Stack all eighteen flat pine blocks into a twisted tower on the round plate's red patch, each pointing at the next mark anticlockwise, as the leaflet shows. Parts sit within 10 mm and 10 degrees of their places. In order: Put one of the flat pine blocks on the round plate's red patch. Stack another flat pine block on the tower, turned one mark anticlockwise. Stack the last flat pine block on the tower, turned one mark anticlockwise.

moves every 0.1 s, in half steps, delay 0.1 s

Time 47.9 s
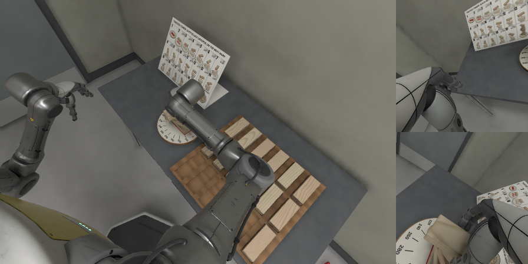C559 R474684390500600500450500587063t512511634i526590636m507590636r489544569e534634293 L382661374501600499489499401104t509510633i525388635m506387635r489387631e341671301

R531438478500498500500
R554436461r500500501
R570454440500496500500
R577476423498496500500
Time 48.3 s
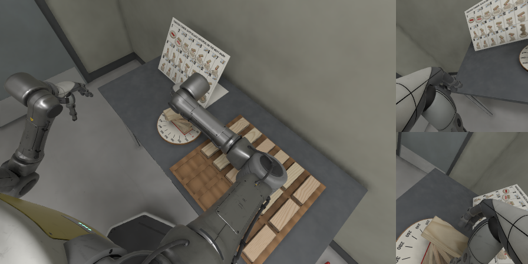C559 R482672385500600501449499586062t512511634i526590636m507590636r489543571e545628287 L382661374501600499489499401104t509510633i525388635m506387635r489387631e341671301

R577492415498496500500
R575498413498496500500
R573506409498496500500
R573510409498496500500
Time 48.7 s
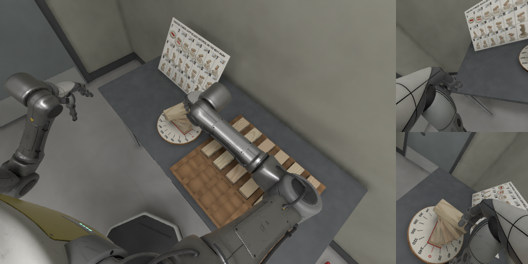C559 R497671368500600501447499585062t512511634i526590636m507590636r489544571e558625269 L382661374501600499489499401104t509510633i525388635m506387635r489387631e341671301

R570514407498496500500
R568516408498496500500
R566518408498496502500
R564520408498496500500
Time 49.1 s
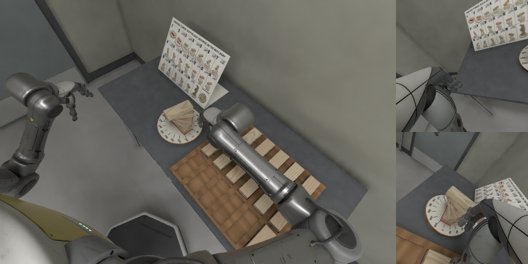C559 R512674349500600501444499583062t512511634i526590636m507590636r489544571e568620247 L382661374501600499489499401104t509510633i525388635m506387635r489387631e341671301

R564520408498496500500
R562522406498496500500
R560522406498496500500
R558524406498496500500
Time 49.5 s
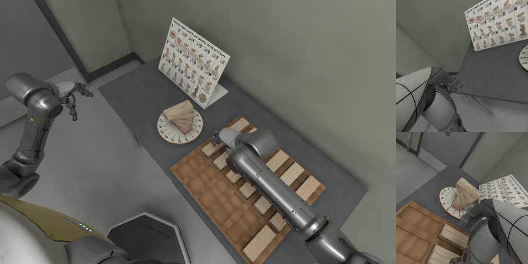C559 R525678329500600501442500581062t512511634i526590636m507590636r489544571e572610227 L382661374501600499489499401104t509510633i525388635m506387635r489387631e341671301

R556524406498496500500
R554526404498496500500
R552526405500496500500
R550528405500496500500
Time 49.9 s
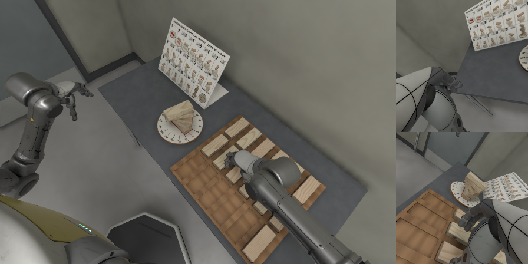C559 R537684310500600500440500580062t512511634i526590636m507590636r489544571e573596211 L382661374501600499489499401104t509510633i525388635m506387635r489387631e341671301

R550530403498496500500
R546530401498496500500
R542530401498496500500
R538532401498496500500
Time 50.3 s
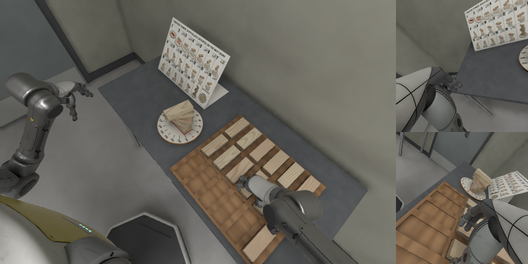C559 R547690289500600501437499578062t512511634i526590636m507590636r489544571e572583203 L382661374500600499489499401104t509510633i525388635m506387635r489387631e341671301

R534534400498496500500
R530534400498496500500
R520532409498496500500
R513528421498496500500
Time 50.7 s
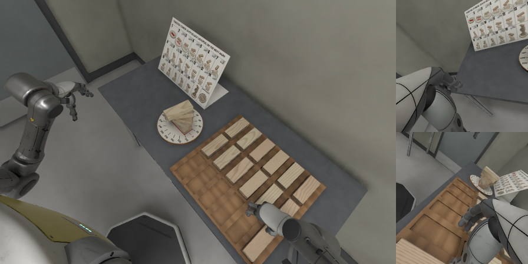C559 R554698268500600500436499577062t512511634i526590636m507590636r489544571e570578197 L382661374500600499489499401104t509510633i525388635m506387635r489387631e341671301

R504520442
R500512462
R499506480
hold
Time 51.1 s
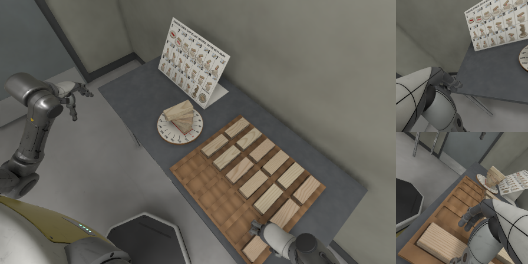C559 R555702258499600500435500576062t512511634i526590636m507590636r489544571e569578194 L382661374500600499489499401104t509510633i525388635m506387635r489387631e341671301

hold
hold
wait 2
R496496500
hold
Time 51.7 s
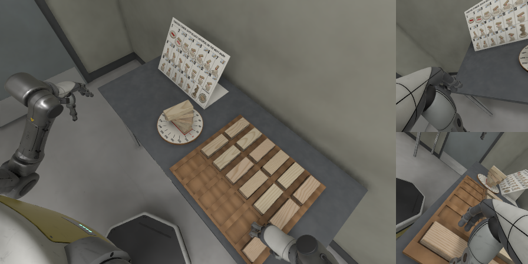C559 R555702257499600500435500576062t512511634i526590636m507590636r489544571e569578194 L382661374500600499489499401104t509510633i525388635m506387635r489387631e341671301

R496498500
hold
hold
R498512498
R498528498t500502500i500499499m500498499
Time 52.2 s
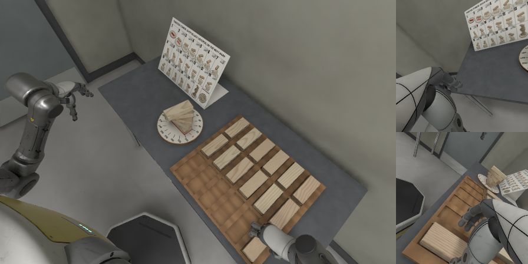C559 R555702258499600500434500576062t512511634i526590636m507590636r489544571e569579194 L382661374500600499489499401104t509510633i525388635m506387635r489387631e341671301

R498536498t501506500i500496499m500494499
R498534498t501509500i500492500m500491500e500536502
R498526498t501505500i500495500m500495500e502526506 Le502502502
R498516500t501503500i500495500m500496500
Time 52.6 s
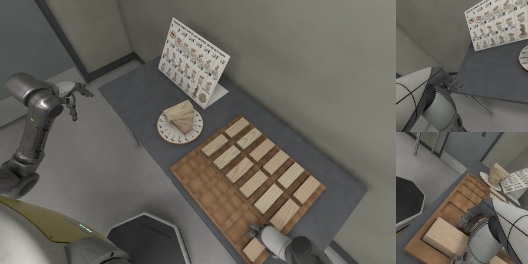C559 R555710257499600499435500576049t513518634i526584635m507583635r489544571e569587194 L382661374500600499489499401104t509510633i525388635m506387635r489387631e341672302

Rt500498500i500495500m501500500
R498498498t500510499i499495500m500494499r500500499
R498478498t502523496i499491499m500489497r500500497
R498456504t503533492i498487498m499486496
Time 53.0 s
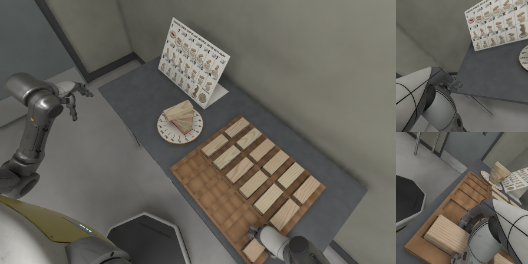C559 R555711257499600499435500576046t513519634i526581635m507581635r489544571e569586194 L382661374500600499489499401104t509510633i525388635m506387635r489387631e341672301

R498434528502498498500t502529492i498487497r500500497
R491422557t502528493i498485497m499484496r500500497
R483426579500496500500t502525494i499486497m500485496r500500497
R473438588t501523495i499487498m500486497r500500497
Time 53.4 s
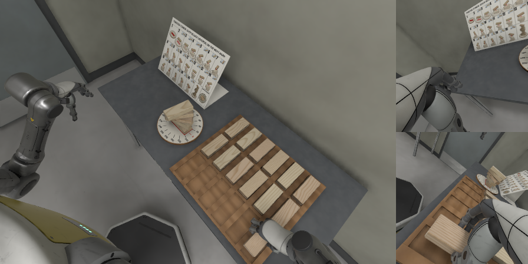C559 R554697266500600500434500575044t514521634i525581635m506581635r489544567e570576198 L382661374500600499490499401104t509510633i525388635m506387635r489387631e341672301

R466448592500498500500t501521496i499489498m500489497r500501497
R460454595500498500500t501518496i499491498m500490497r500501497
R454458597502496500500t500516497i499492499m500491498r500501497
R452460597t500515497i500493499
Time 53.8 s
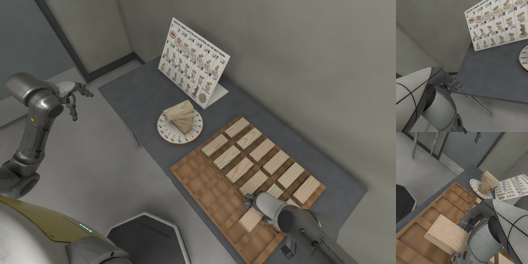C559 R547687285500600499432501573045t514520634i525581635m507581635r489545563e572581204 L382661374500600499489499401104t509510633i525388635m506387635r489387631e341672301

R450464595502498500500t500516497r500501498
R448468595502498502500t500516498
R448470595502496500500t500516498r500502499e508560564
R446470596t500516498
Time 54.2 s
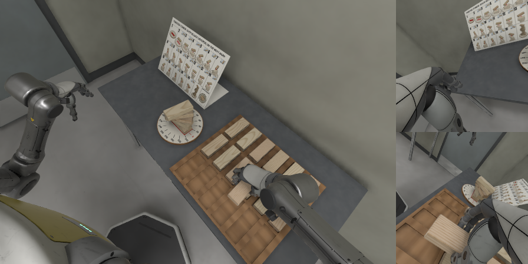C559 R538680306499600500430500572045t513519634i526581635m507581636r489546560e574593215 L382661374500600499489499401104t509510633i525388635m506387635r489387631e341672301

R444472596502498500500t500516497
R442474594502498500500t500515497m499492498
R442476594502496500500t500514497
R440478592t500514498
